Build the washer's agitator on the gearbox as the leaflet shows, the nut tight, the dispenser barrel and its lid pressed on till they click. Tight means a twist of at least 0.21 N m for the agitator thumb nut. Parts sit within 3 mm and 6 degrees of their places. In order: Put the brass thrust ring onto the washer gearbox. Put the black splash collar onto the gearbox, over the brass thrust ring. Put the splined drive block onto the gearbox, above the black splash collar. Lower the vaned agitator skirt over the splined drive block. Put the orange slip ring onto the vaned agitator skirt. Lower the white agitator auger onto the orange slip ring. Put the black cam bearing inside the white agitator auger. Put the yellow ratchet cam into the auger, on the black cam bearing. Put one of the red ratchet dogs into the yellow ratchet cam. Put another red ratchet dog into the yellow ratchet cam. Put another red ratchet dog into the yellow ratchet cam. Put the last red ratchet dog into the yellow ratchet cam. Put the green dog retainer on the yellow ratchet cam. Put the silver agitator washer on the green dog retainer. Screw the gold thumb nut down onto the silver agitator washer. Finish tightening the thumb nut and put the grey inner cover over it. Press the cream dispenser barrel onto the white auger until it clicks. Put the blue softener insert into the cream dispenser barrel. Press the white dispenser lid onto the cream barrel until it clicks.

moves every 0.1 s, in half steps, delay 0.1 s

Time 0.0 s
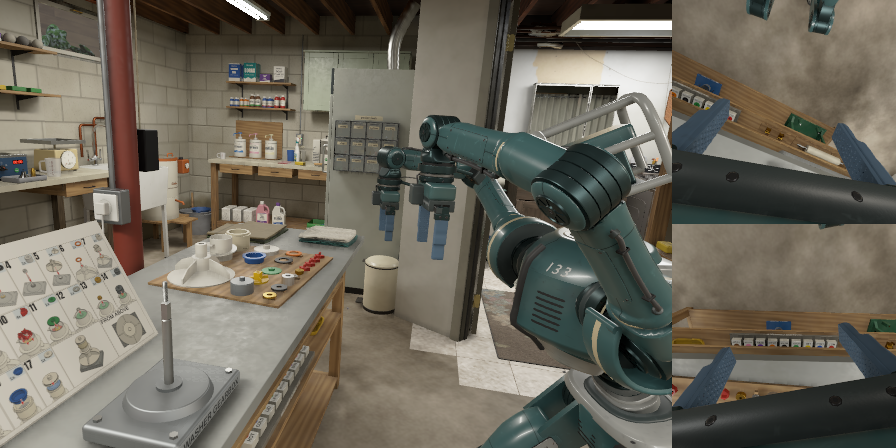C512 R537572549500600501504501400110e606526577 L545553451499600500503500400110e573512382

hold
R500496500 L500496500
R500488500e500488500 L500488500e500488500
R500478500e500476500 L500478500e500476500
R500466500e500466500 L500468500e500466500
R500458500e500460500 L500458500e500460500
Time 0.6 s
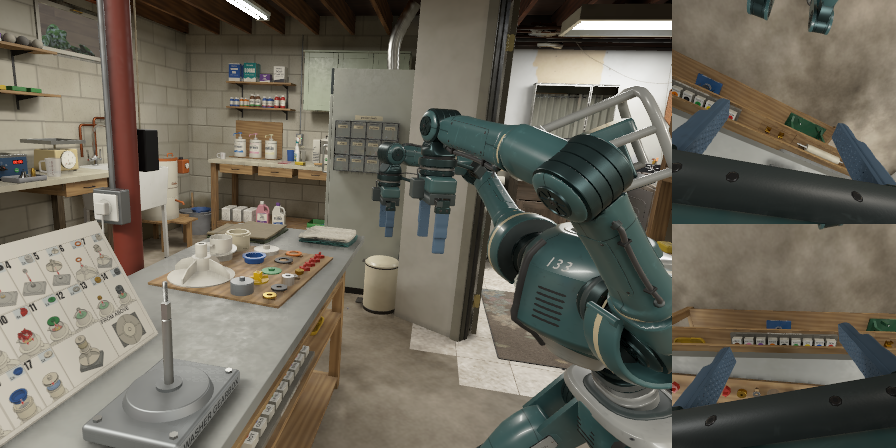C512 R537567549500600500504501400110e606522577 L545548451499600500503500400110e573507382

R500448500e501454498 L500448500e501456503
R500450500e501456498 L500450500e501458503
R500456500e501458498 L500458500e500460500
R500460500e500460500 L500460500e500460500
R500464500e500462500 L500462500e500460500
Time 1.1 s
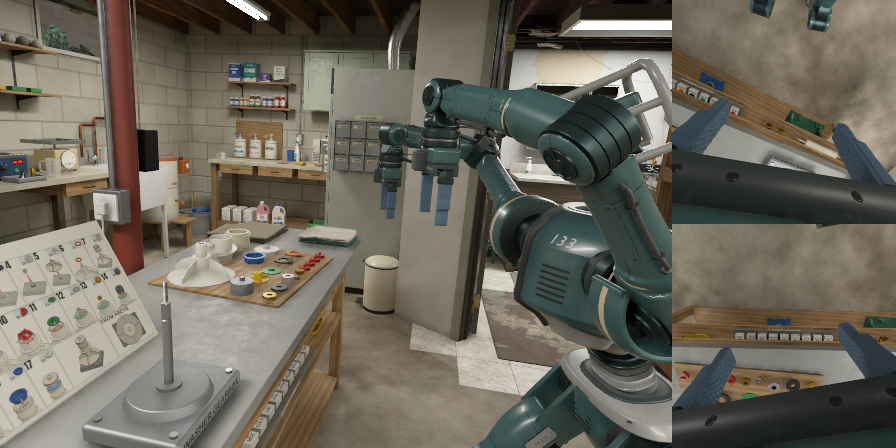C512 R537553549500600500504501400110e606510576 L545534451499600500503500400110e573495382

R500462500e500462500 L500462500e500460500
R500462500e500462500 L500464500e500460500
R500460500e500460500 L500460500e500460500
R500464500e500460500 L500462500e498460499
R500460500e500458500 L500458500e500460500
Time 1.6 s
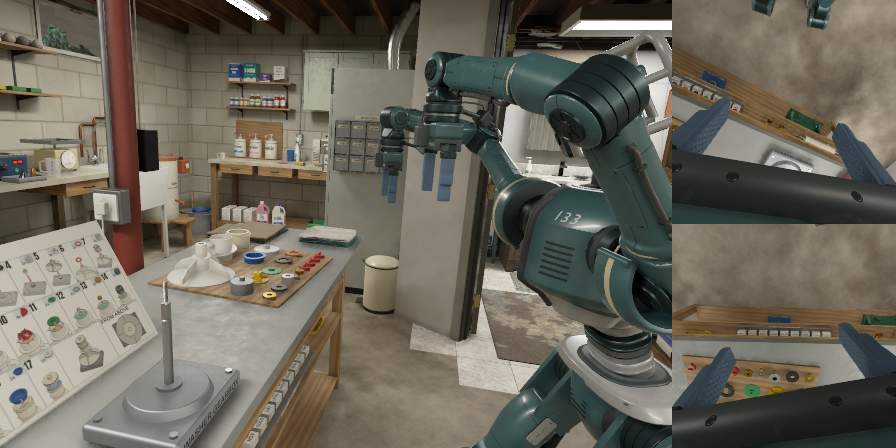C512 R537542549500600501504501400110e606499576 L545523451499600500503500400110e573484382

R500462500e500460500 L500462500e500460500
R500460500e500460500 L500460500e500460500
R500458500e500460500 L500460500e500460500
R500460500e500460500 L500460500e500460500
R500462500e499462502 L500462500e500460500
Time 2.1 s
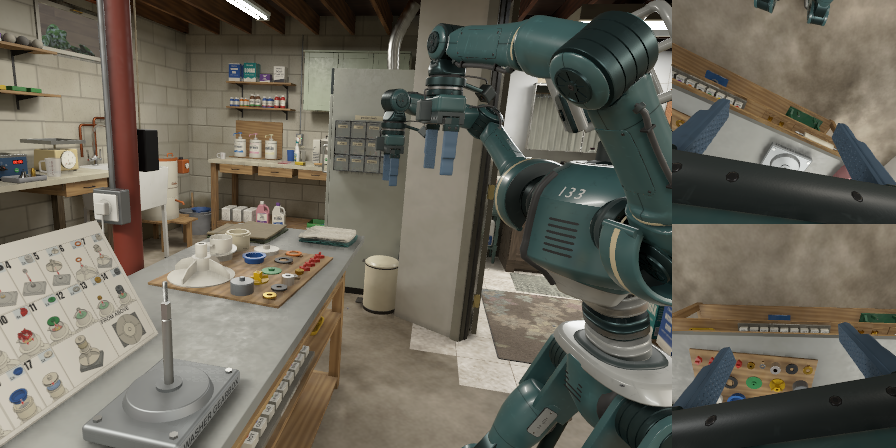C512 R537532549500600500504501400110e607488576 L545513451499600500503500400110e573473382

R500462500e499462502 L500462500e498460499
R500468500e499462502 L500468500e499460497
R500478500e499468502 L500478500e499468497
R500488500e499484502 L500488500e498482499
hold
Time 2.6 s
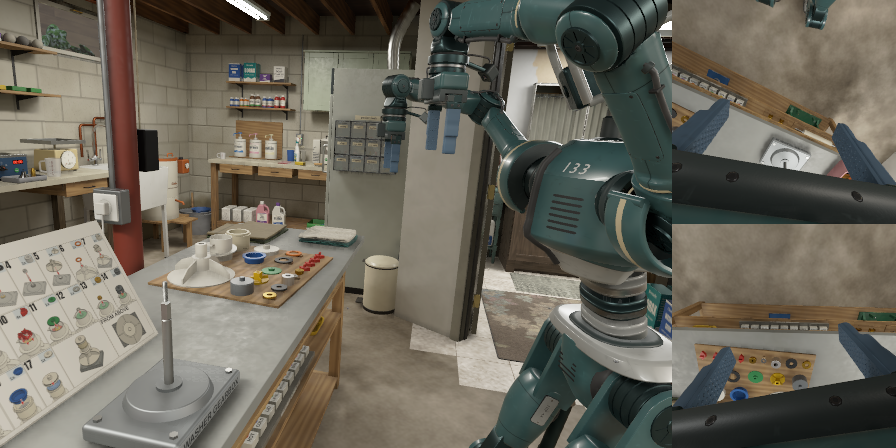C512 R537525549499600501504501400110e606479577 L545506451499600500503500400110e573464382

hold
hold
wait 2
R498500499
R495500497499500502500
R489502495499500506500
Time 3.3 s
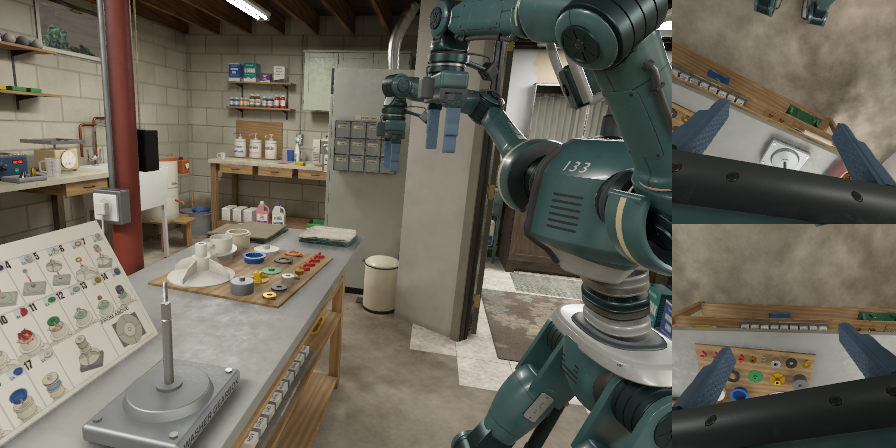C512 R536525549499600500504500400110e606479577 L545506451499600500503500400110e573464382

R482504491499500511500
R477504487498498513500
R474506485498498514500
R469506481497498516500
R462504477497498521500
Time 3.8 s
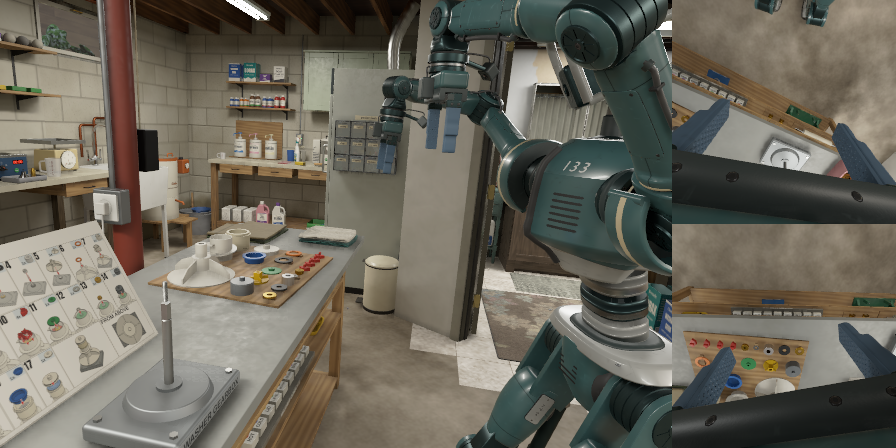C512 R530526545487599498505499400110e605480577 L545506451499600500503500400110e573464382

R458502473495496524500
R456502467494494526500e498498499
R454500462493494528500e499498497
R452496457491494531500e496500498
R451492450489492532500
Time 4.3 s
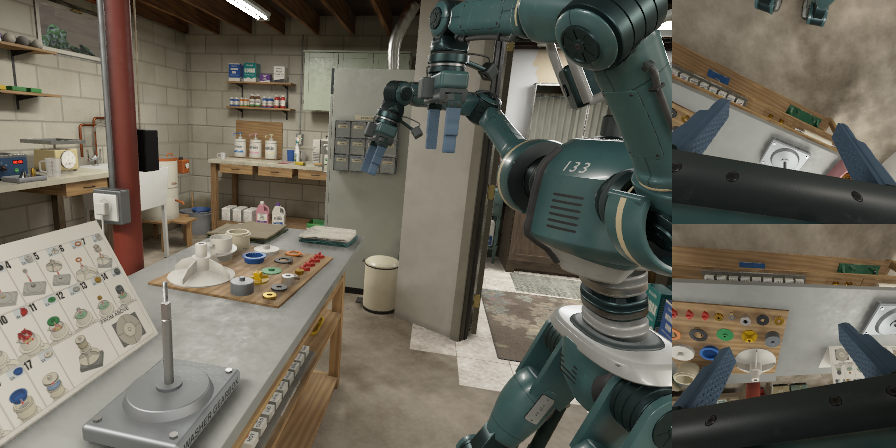C512 R518527535463592491511495401110e604480577 L545506451499600500503500400110e573465382

R451486445486490533500
R454482440484488537500
R455474436484486539500e498506504
R459464438482484542500e501504503
R462450450485482548500e507508508
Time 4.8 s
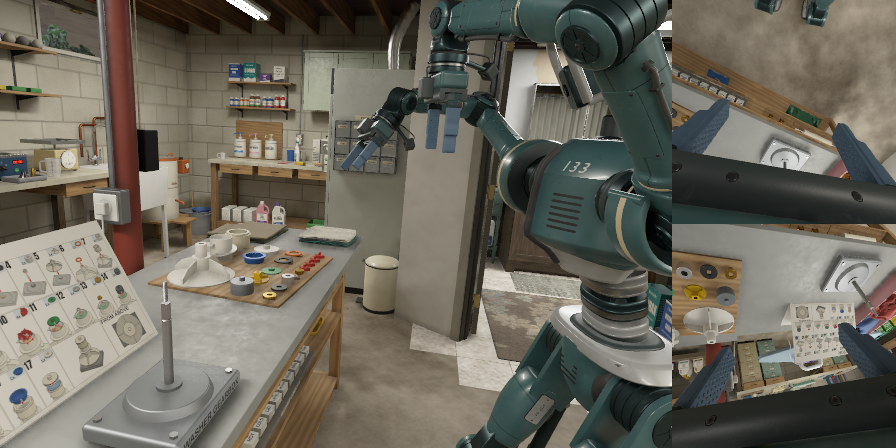C512 R505520519436572472527486405110e602481577 L545506451499600500503500400110e573464382

R462434477494484557500e517516515
R466422510503486563500e528524520
R475418533512488563500e536530522
R486420542520490561500e536532522
R496424540525490559500e534534521
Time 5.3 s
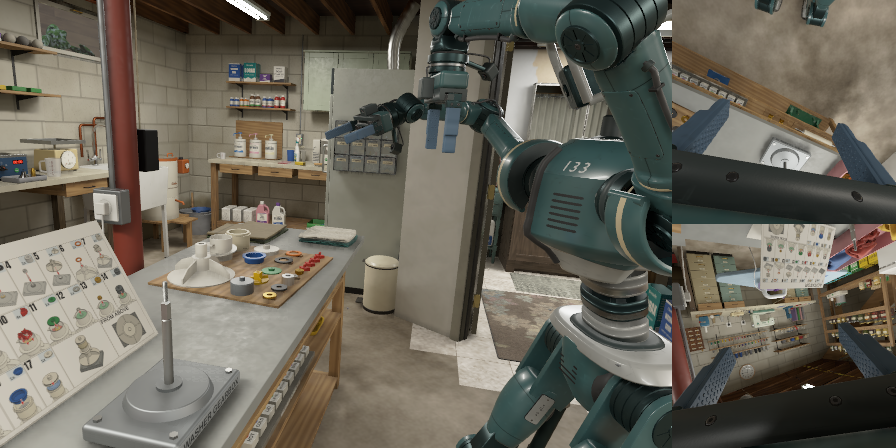C512 R498498522411525463542516410110e610487582 L545506451499600500503500400110e573465382

R507430532528488558500e532540522
R516438521528486556500e528544520
R523448511531484555500e523544518
R530458499534482554500e516548517
R535470488536482551500
